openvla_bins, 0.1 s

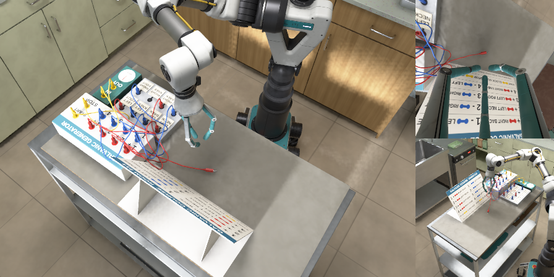R -26 0 1126, 17 62 77, 67 50 -55, 22, tips 0 -18 199, 15 9 200, -15 9 200. Base. Camera 1157, 1 -55 -84

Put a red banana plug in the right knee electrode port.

133 138 141 130 139 138 33 128 128 128 128 128 128 128 128 128 128 128 128
